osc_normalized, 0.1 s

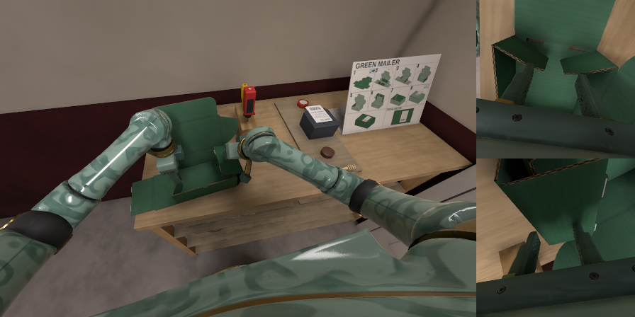R 488 -97 94, 57 25 -79, -4 96 27, 46. L 468 106 84, 0 1 -100, 100 2 0, 58. Base. Head -15 53. Camera 115 -18 572, 58 -16 -80, -26 -97 0

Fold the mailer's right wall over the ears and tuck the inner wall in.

[0.002, -0.001, -0.002, 0.001, 0.003, -0.005, 0.17, 0.000, 0.000, 0.000, 0.000, 0.000, 0.000, -0.05, 0.000, 0.000, 0.000, 0.000, 0.000]
